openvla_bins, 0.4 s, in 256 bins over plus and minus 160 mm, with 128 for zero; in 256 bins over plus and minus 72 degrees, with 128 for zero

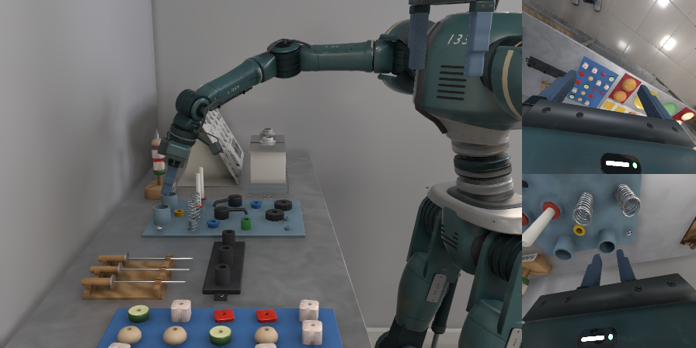R -225 32 1252, -32 91 25, 4 28 -96, 28. L 234 -142 671, 0 96 27, 28 26 -92, 110. Base. Camera 1341, 0 -96 -27

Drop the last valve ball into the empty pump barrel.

118 162 103 128 125 129 64 128 128 128 128 128 128 255 128 128 128
